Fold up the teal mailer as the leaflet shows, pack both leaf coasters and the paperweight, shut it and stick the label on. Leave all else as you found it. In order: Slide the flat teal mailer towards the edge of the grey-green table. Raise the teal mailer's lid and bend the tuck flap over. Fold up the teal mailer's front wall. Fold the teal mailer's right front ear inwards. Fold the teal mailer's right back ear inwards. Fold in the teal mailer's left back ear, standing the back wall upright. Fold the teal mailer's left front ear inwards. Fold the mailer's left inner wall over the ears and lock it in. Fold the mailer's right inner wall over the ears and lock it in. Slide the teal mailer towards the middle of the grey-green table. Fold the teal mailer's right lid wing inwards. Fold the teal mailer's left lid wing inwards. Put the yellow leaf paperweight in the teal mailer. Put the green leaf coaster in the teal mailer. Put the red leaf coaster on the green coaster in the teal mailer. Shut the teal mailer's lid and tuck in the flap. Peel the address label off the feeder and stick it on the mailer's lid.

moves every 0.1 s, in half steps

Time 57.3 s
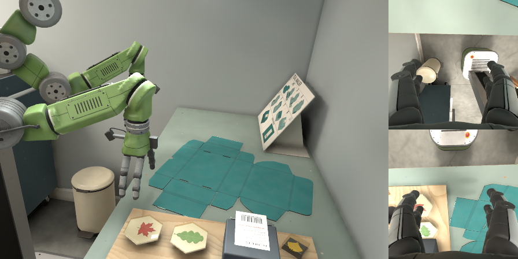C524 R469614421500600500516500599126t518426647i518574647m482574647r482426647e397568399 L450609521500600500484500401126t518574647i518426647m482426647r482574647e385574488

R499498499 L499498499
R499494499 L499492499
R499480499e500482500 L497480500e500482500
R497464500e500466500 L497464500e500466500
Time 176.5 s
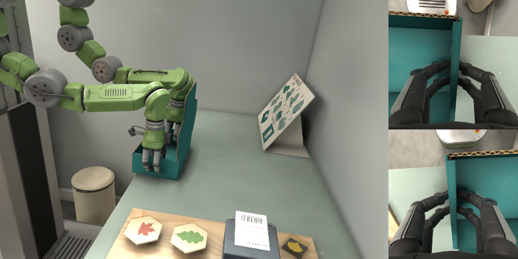C524 R476630458500600498518502598005t519491644i518511643m482512644r482491644e403561447 L487629518490599507515494599004t518509645i518489643m482489642r482508643e422566533

B550496500
B553496500
B555496500
Rt500507497i500491497r500514493 B555496500
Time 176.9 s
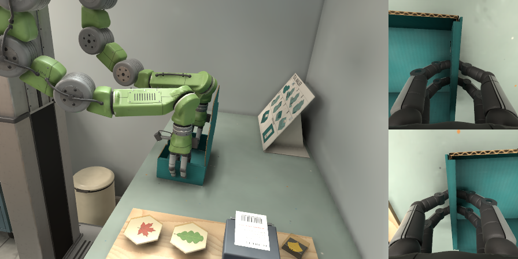C524 R500630453500600499518502598005t519491644i518511643m482512644r482491644e424561443 L511629512490599507515494599004t519509645i518489643m482489642r482508643e443566529

B553496500
B549496500
B543496500
B537497500
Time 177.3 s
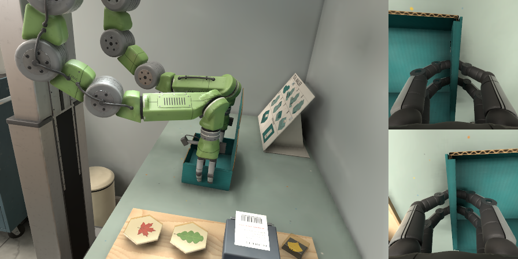C524 R521630448500600499518502598005t519491644i518511643m482512644r482491644e444561438 L532629508490599507515494599004t519509645i518489643m482489642r482508643e463566524

B529498500
B520499500
B510499500
hold
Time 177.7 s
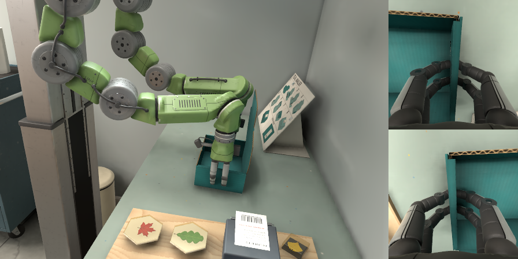C524 R530630446500600499518501598005t519491644i518511643m482512644r482491644e453561436 L541629506490599507515494599004t519509645i518489643m482489642r482508643e472566522

hold
hold
Rm500488494
hold
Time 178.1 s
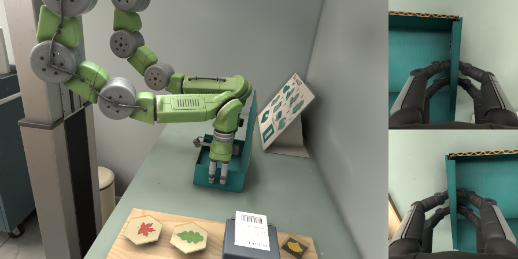C524 R529630446500600498518502598005t519491644i518511643m482512644r482491644e453561436 L540629506490599507515494599004t519509645i518489643m482489642r482508643e472566522

hold
hold
hold
R497498500 L497498500500500500500
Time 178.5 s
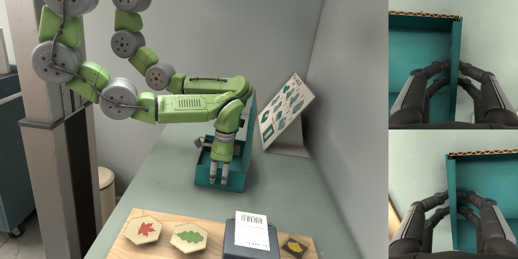C524 R529630446500600499518502598005t519490644i518511643m482512644r482491644e453561436 L540629506490599507515494599004t519509645i518489643m482489642r482508643e472566522

R497504500500500500500 L497502500
R499508501 L497508500
R499512501 L500512500
R500514500 L500514500
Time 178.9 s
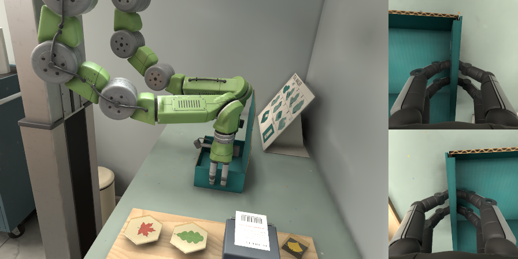C524 R529631446500600498518502598005t519491644i518511643m482512643r482492644e453562436 L540630506491599507515494599004t519509645i518489643m482489641r482508643e472566522

R500516500 L500516500
R500520500 L499520499
hold
Rm500490497r500513495 Lt500484491m500520491r500476487
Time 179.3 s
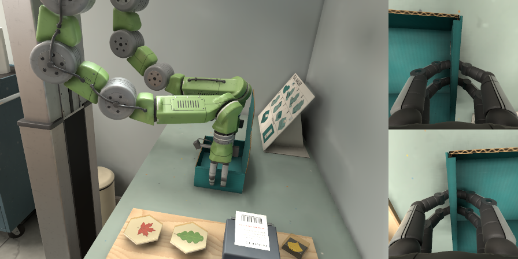C524 R529631446501600498518501598004t519491644i518511643m482512643r482492643e454562436 L540630506492599507515494599004t519509645i518490643m482489641r482508643e472566522

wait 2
L497512500t500492496i500511495m500511496r500487495
L497506500t500500501i500501500m500501500r500499500
L500506500t500501500i500499500m500499500r500501500
Lt500501500i500499500m500499500
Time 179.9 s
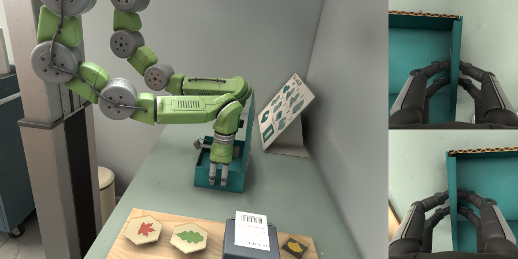C524 R529631446500600498518501598004t519491644i518511643m482512643r482492644e454562436 L540630506491599507516494599007t519511645i518488644m482488642r482510644e472566522

Lt500501499i500498500m500498500r500501500
Lt500502500i500497500m500498500r500501500
L500500500t500508500i500493501m500492502r500507501
L500500500t500509501i500492502m500489503r500511502
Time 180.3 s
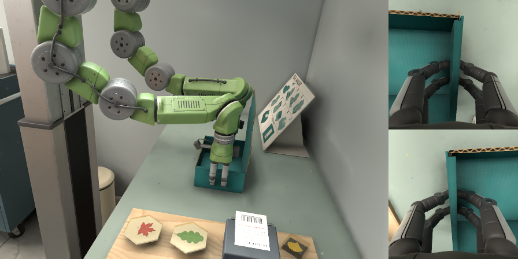C524 R529631446500600498518501598004t519491644i518511643m482512643r482492644e454562436 L540631506490599507515494599014t519515645i518485644m482484642r482513644e473566522

Lt500507501i500495502m500492503r500509502
Lt500503501i500497502m500497503r500505502
L506498497m500501502
L509496497501500499500i500499501
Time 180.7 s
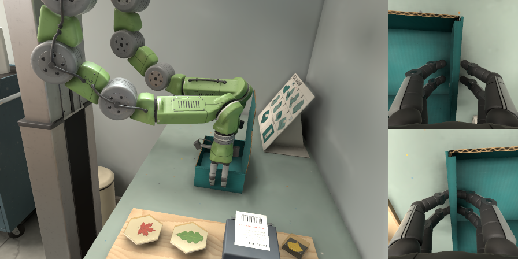C524 R529631446500600498518501598004t519491644i518511643m482512643r482492644e454562436 L540631506490599507515494599026t519521646i518479646m482477646r482522646e473566522

L509496497
hold
hold
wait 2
L500502500
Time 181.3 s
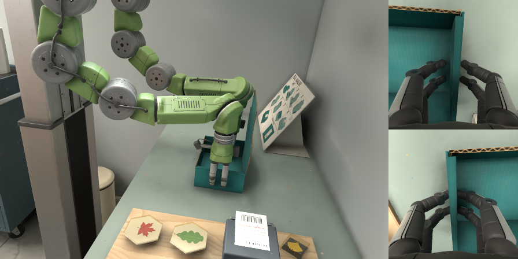C524 R529631446500600498518501598004t519491644i518511643m482512643r482492644e454562436 L541630505491599508515494599027t519522646i518478647m482478647r482522646e473566521

L503504500
hold
hold
hold
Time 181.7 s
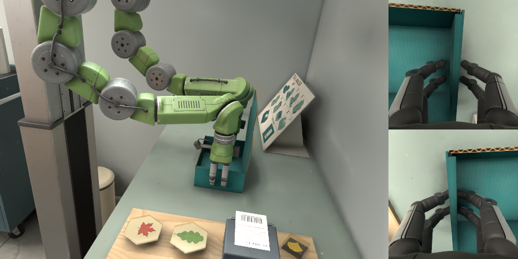C524 R529631446500600498518501598004t519491644i518511643m482512643r482492644e454562436 L541631505491599508515494599027t519522646i518478647m482478647r482522646e474566521

L491456503493502490500t500503500i500497500m500497500r500503500
L484412501488502478500t500509500i500491500m500491500r500509500
L482400484484502474500
L484422460482504478500
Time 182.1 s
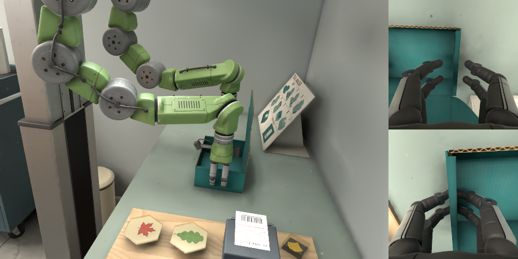C524 R529631446500600498518501598004t519491644i518511643m482512643r482492644e454562436 L539617504503600500516499599041t519529646i518472647m482472647r482528647e464565524

L492468430482504484500
L500516412482502489500
L508562427487500495500
L516590452493500498500
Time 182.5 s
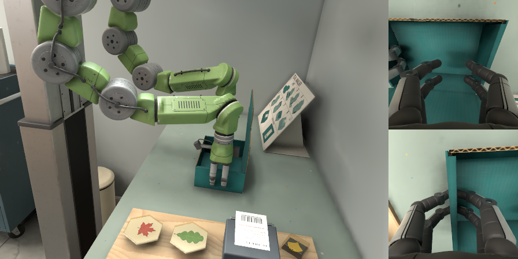C524 R529631446500600499518501598004t519491644i518511643m482512643r482492644e454562436 L539620488512599489518509598045t519531646i518469647m482469647r482531647e461567523

L521598475498500504500
L520590487501500510500
L517564492504500516500
L511540498508500517500
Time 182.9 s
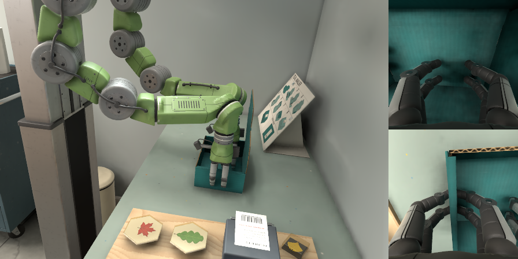C524 R529631446500600498518501598004t519491644i518511643m482512643r482492644e454562436 L543634485503600492517508598043t519529645i518469647m482469647r482530646e469568520

L504530499505500514500t499502502
R497516500
Lr500501502
Lt499504502
Rt500505498i500493497m500492497r500510496 Lt498505503
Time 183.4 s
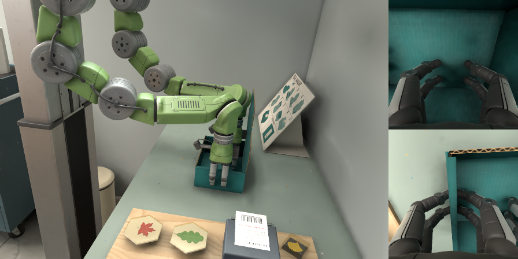C524 R529631446501600499518501598005t519491644i518511643m482512643r482492644e454562436 L543635485500600495516505599043t519528645i518469647m482469647r482530645e473566518

R497508500t500502499i500498499m500497499r500504499 Lr500502503
R497502500t500499500i500501500m500501500r500499500 Lt498506503
Rt500499500i500501500m500501500r500499500
Rt500498500i500501500m500501500r500498500 Lt498506502
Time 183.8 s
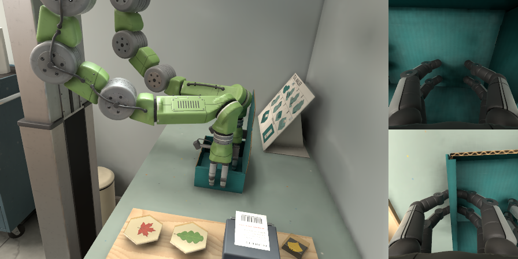C524 R529631446500600499518501598008t519489644i518513643m482514644r482490644e454562436 L544634485500600496516504599043t518529647i518469647m482469647r482530646e473566517

Rt500498500i500502500m500502500r500498500 Lt498506502
Rt500496500i500504500m500504500r500496500 Lt498507502
Rm500504500 Lr500503502
Rt500496501i500503501m500503501r500495501
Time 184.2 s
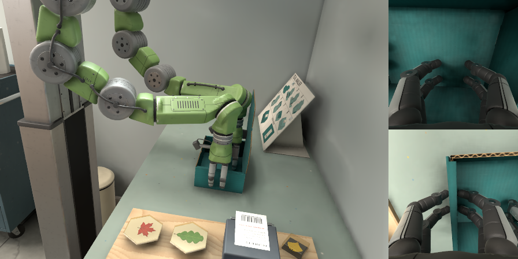C524 R528631446500600499518501598016t518485644i518517644m482518644r482486644e454562436 L544634485500600495516505599044t518529647i518469647m482469647r482530646e474566517

Rt500495502i500503502m500502502r500494502 Lt499507502
Rt500495502i500503502m500502502r500494502 Lt499507502
R506500500t500496501i500503501m500502501r500495501
R507502499t500497501i500502501m500502501 Lt499507502
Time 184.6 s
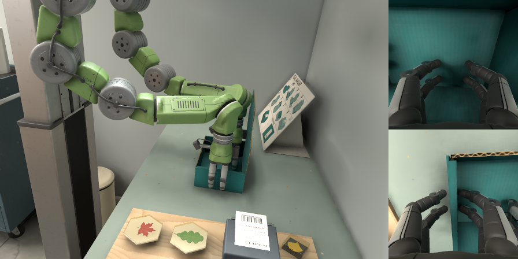C524 R529631446500600499518501598024t519480646i518520645m482520646r482480646e454562436 L544634485500600495516505599044t518530647i518469647m482469647r482530646e474566517

R506502500i500502501 Lt499508502r500503502
hold
Rr500499500
Rm500501500
R504478502501500499500t500494500i500506500m500506500r500494500 Lt500508501
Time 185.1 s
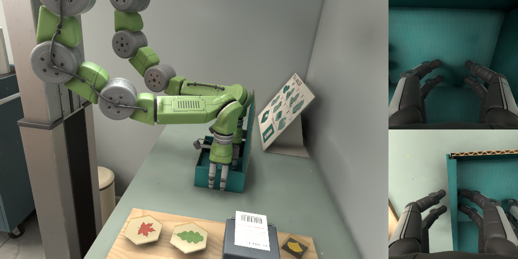C524 R529631446500600499518501598028t519478647i518522646m482522646r482478646e454562436 L544634485500600495516505599045t518530647i518469647m482469647r482531646e474566517

R503434506502498496500t500489500i500511500m500512500r500489500
R501402504503500494500t500490500i500510500
R496396498504504496500
R495418489510512502500
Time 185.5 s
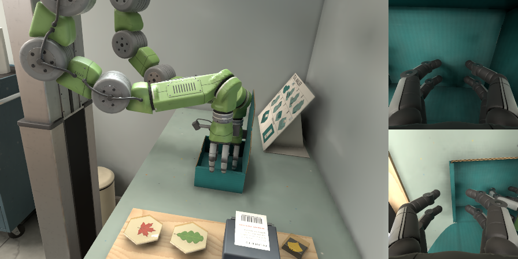C524 R528611446505600502520498598049t519467647i518532646m482533646r482468646e450557435 L544634485500600495516505599045t518530646i518469647m482469647r482531646e473566517

R498454477515522508500
R504480469521530513500
R505490465522532515500
R504490466521532513500 Lt500508502
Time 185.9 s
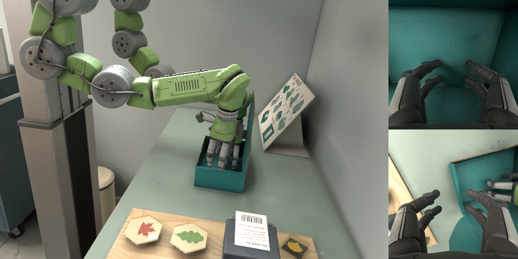C524 R527606440498599516541486590050t519467647i518533646m482533646r482467646e452552432 L544634485500600495516505599045t518530646i518469647m482469647r482531646e473566517

R501492466521530513500 Lr500502503
R501490466522530512500
R503490468522532512500 L496528504
R503490468522532512500
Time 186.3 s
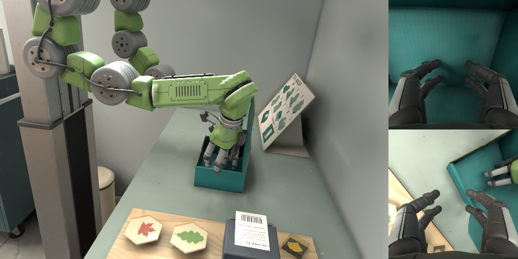C524 R527604434496595531559478578050t519467647i518533646m482533646r482467646e454549428 L544634485500600495516505599045t518531647i518469647m482469647r482531647e473566517

R503492468522530512500
R503492468522530512500 Lt500507502
R507492469522532512500
R512494475521532511500
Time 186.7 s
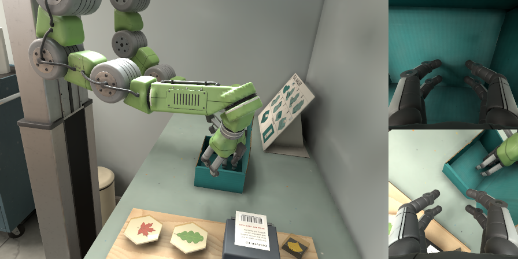C524 R527602427498587549579472555050t519467647i518533646m482533646r482467646e457546423 L544634485500600495516505599045t519531647i518469647m482469647r482531647e473566517

R522496480521532511500
R526498481521532511500 Lt499507501
R527498483521532511500 Lt499506501r500501502
R526498484521532511500
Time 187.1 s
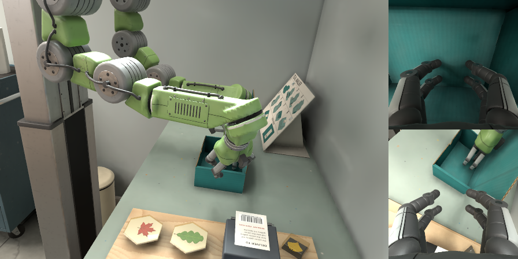C524 R531601423503580560590471534050t519467647i518533646m482533646r482467646e460544418 L544634485500600495516505599045t518531647i518469647m482469647r482531647e473566517

R526496484521532511500
R526496484520532509500
R526498484520532509500 Lt500506501
R526498484520532509500 Lr500502502
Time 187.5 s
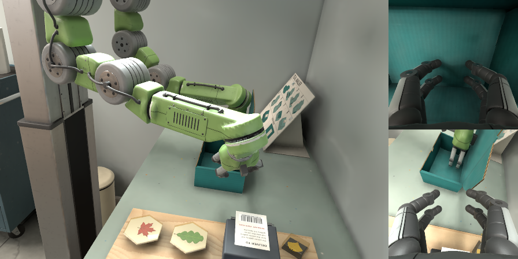C524 R537599420514569571597476505050t519467647i518533646m482533646r482467646e463543413 L544634485501600495516505599045t518530647i518469647m482469647r482531647e473567518

R526498484522532509500e502508485 Lr500502501
R526498484522534509500e498522486 Le498508504
R527498485521534511500e496522490 Lt500505501e498504504
R536498491520532509500
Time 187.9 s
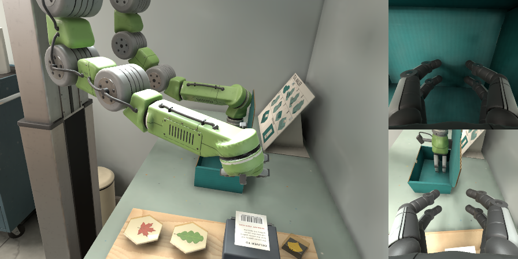C524 R543598416527559576596484478050t519467647i518533646m482533646r482467646e463546410 L544634485500600495516505599045t518531646i518469647m482469647r482531646e473567517

R549500503520532509500 Lr500501502
R562500513520534509500
R571500521521534511500
R565500540518530508500
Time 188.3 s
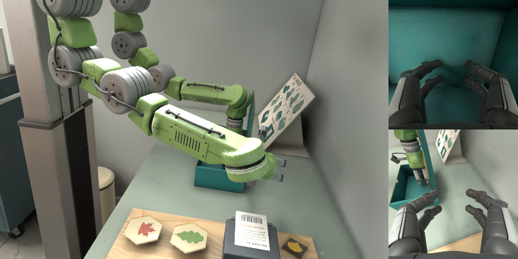C524 R556597419541550576589496455050t519467647i518533646m482533646r482467646e466547409 L544634485500600495516505599045t518530646i518469647m482469647r482531646e473567517

R549502570513522505500
R515504571508506503500
R476500542503486500500
R455500523501472499500 Lt500504502r500501503
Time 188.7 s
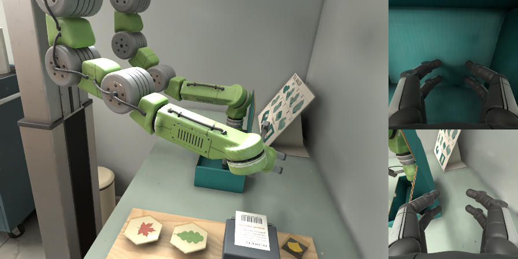C524 R556597429539547579590500455049t519468647i518533646m482533646r482467646e465549414 L544634485500600495516505599045t518530646i518469647m482469647r482531646e473567517

R457504521500468500500e507502496 Le498504504
R467504526500468500500e514504498 Le498502504
R473502533500468500500t500498500
R477502540500474500500
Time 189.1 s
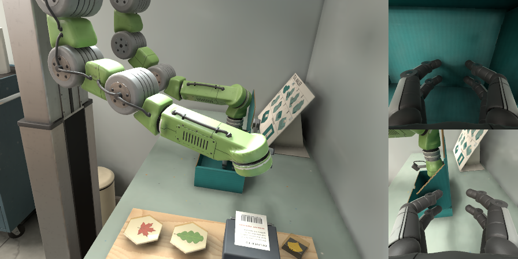C524 R548597435521546586597500476044t518473645i518533646m482533646r482468646e468548413 L544634485500600496516504599045t518530647i518469647m482469647r482530647e473566517

R482502545499482501500t500492501
R487502539499488501500t500491501
R496500523t500492501 Lr500502502
hold
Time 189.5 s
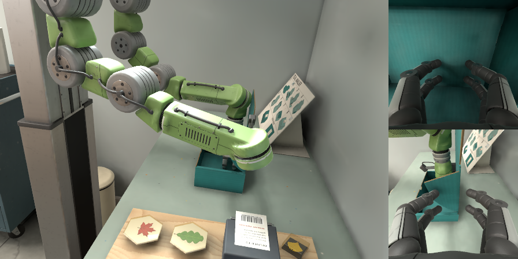C524 R545598440515547587599500483052t518465646i518533646m482533646r482468646e468548415 L544634485500600495516504599045t519530647i518469647m482469647r482530647e473566517

Lt499504501
R503502503t500498501
R505502511t500504500i500495500m500495500r500505500
R512502527t500511500i500489500m500489500r500511500
R516502537t500512500i500488500m500488500r500511500 Lr500502502
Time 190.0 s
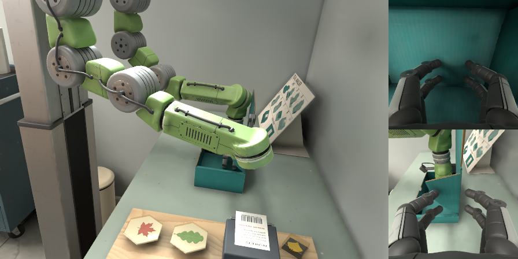C524 R546598443515547587599500483045t518468647i518528647m482529647r482472646e468548416 L544634485500600495516504599045t519530647i518469647m482469647r482531647e473566517

R519502537t500512500i500488500m500488500r500511500 Lt499504501
R517502533t500513500i500494500m500490500r500509500
R515502527t500500499i500502500m500501500r500504501
R509502519t500500499i500500499m500499499r500501500
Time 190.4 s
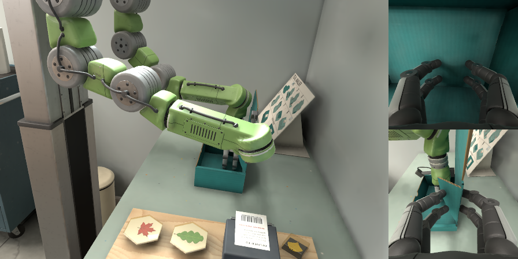C524 R549598449515547587599500484025t518480647i518520647m482519647r482483647e469549419 L544634485500600495516505599045t519530646i518469647m482469647r482530647e473566517

R507500510t500510497i500485495m500486495r500512495
Rt500509498i500489497m500490497r500507497
Ri500492498m500492498r500505498 Lr500503502
Rt500506498i500495499m500493498r500503499
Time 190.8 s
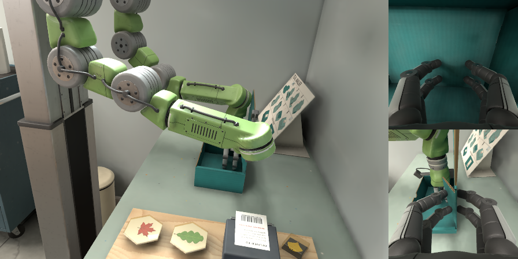C524 R549598450515547587599500483014t518483646i518513645m482513645r482490644e469549419 L544634485500600495516505599045t519530646i518469647m482469647r482530646e473566517

Rt500507498i500494498m500492497r500505498
Rt500507498i500492498m500490497r500506498
Rt500507498i500491497m500489496r500507498
Rt500506498i500490496m500488495r500508497
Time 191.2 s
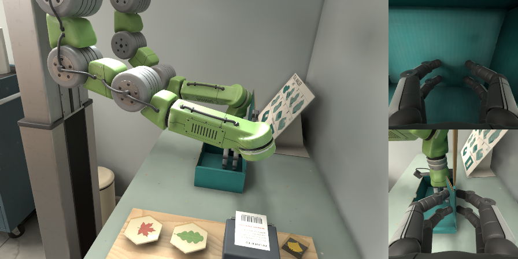C524 R549598450515547587599500483008t518487645i518511645m482511645r482492643e470549419 L544634485500600495516505599045t519530646i518469647m482469647r482530646e473566517

Rt500506498i500489496m500487495r500509496
Rt500505498i500489495m500486494r500510495
Rt500505498i500488495r500511495
R501502501t500504498i500490496m500488495r500509496 Lr500504502
hold
hold
Lt498504501
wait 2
R501502501
Lt499504502
Rt500502499i500493497m500492497r500507497
Rt500501500i500498499m500498499r500502499 Lt500504502
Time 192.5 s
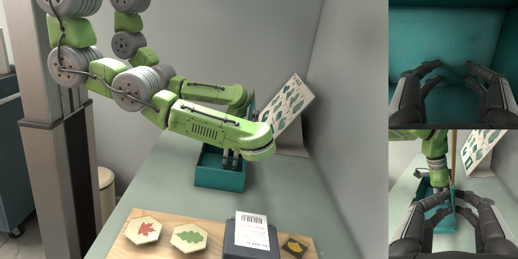C524 R550598450515547587599500483004t518489644i518509644m482510645r482493643e470549419 L544634485500600495516505599045t518530646i518469647m482469647r482530646e473566517

Rt500499500i500501500m500501500r500499500
R501502501t500499500i500501500m500501500r500499500
Rt500498500i500501500m500501500r500498500
Rt500498500i500502500m500502500r500498500 Lr500504502
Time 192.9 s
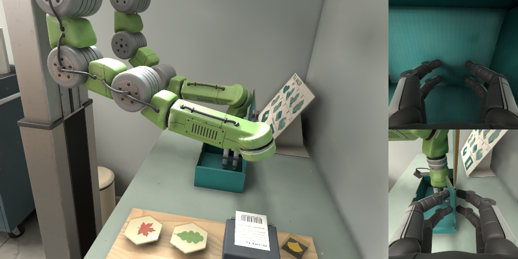C524 R549598450515547587599500483010t518487645i518512645m482513645r482491644e470549419 L544634485500600495516505599045t518530647i518469647m482469647r482531646e474566517

Rt500493500i500507500m500507500r500491501
Rt500484501i500516501m500516501r500484502
Rt500480501i500516501m500516501r500482502
Rt500483501i500511501m500511501 Lt500503501
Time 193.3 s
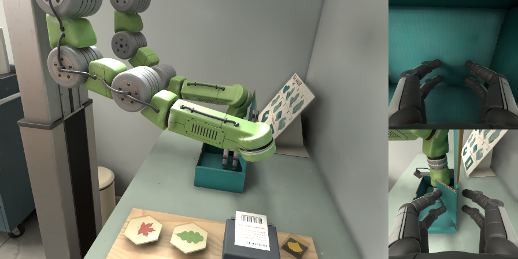C524 R549598450515547587599500483043t518468646i518527646m482527646r482475646e470549419 L544634485500600495516505599045t518530647i518469647m482469647r482531646e474566517

Rt500489501r500493501
hold
Lt501503501
Rt501501500r500499500
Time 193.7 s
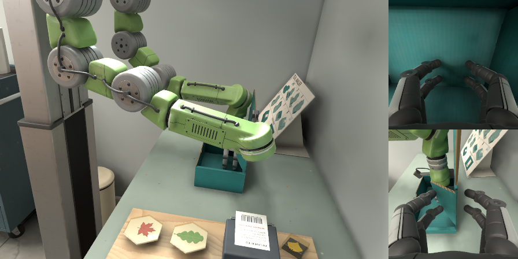C524 R549598450515547587599500483053t518460647i518530646m482530647r482471646e470549419 L544634485500600495516505599045t518530646i518469647m482469647r482531646e473566517

Rt501503500r500499500
Rt500505500
Rt500506500
Rt500506500
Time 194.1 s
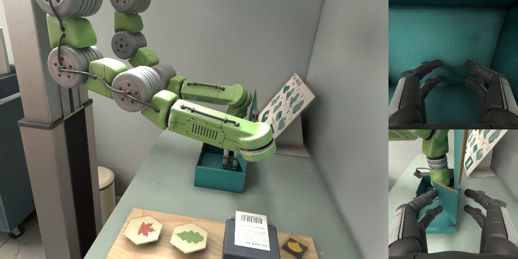C524 R549598450515547587599500483049t519464647i518530646m482530647r482470646e470549419 L544634485500600495516505599045t519530646i518469647m482469647r482531646e473566517

Rt500506500
hold
Rt500504499
hold
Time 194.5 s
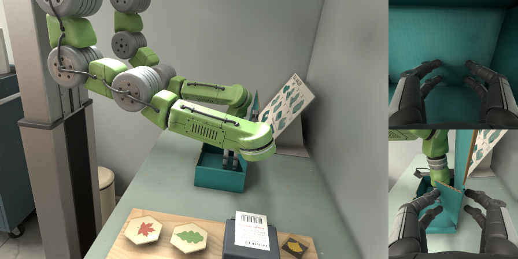C524 R549598450515547587599500483046t519468647i518530646m482530647r482470646e470549419 L544634485500600495517505599045t519530646i518469647m482469647r482531646e473566517

Ri500501500
hold
R501500499 Lt500503502
R498500483t499501500
R491500464
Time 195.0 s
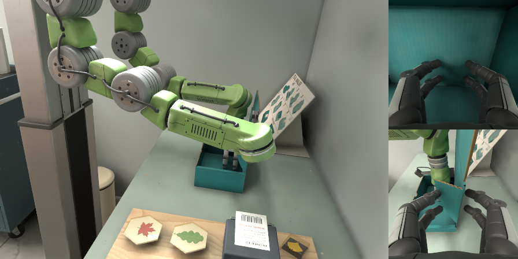C524 R549598449515547587599500483045t519469646i518530646m482530647r482470646e470549418 L544634485500600495517505599045t519530647i518469647m482469647r482530647e473566517

R487500451e494508481 Lt499503501r500505502e497506506
R482502446e494508479
R480502434t500499500e497500473
R480502431499496499500t501500500e502492470 L490520504494502500500
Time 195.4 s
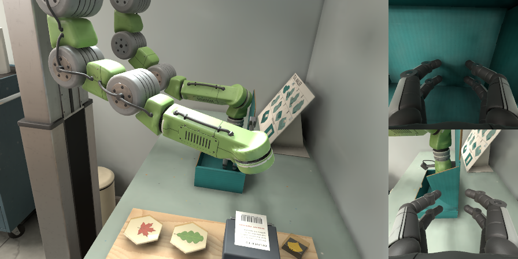C524 R545598435515547587599500483045t518469646i518530646m482530647r482470646e468549414 L544634485500600495517505599045t519530647i518469647m482469647r482531647e474566517

R476502451490488493500 L487490507493502490500
R470502476482478487500 L480454511493500484500
R461500490478472482500 L478414515495500486500t500501500r500501500
R458500493478470482500 L474398525t501498500r500497499
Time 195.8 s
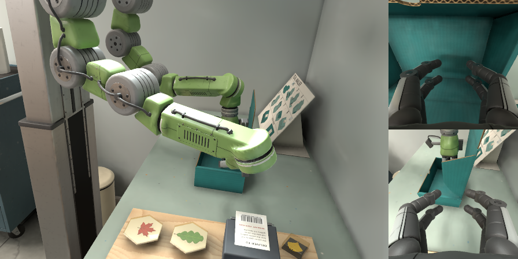C524 R538599429507556582599488499045t519470646i518531646m482530647r482470646e467548412 L541623486510599493518506598047t518533647i518469647m482469647r482534648e464566521

R459500492478472482500 L478402537503500500500t501498499r500496498
R465504492478472482500 L486418552506498503500
R472508499478472482500 L496454578507498507500
R477510511478472482500 L505486594507494513500
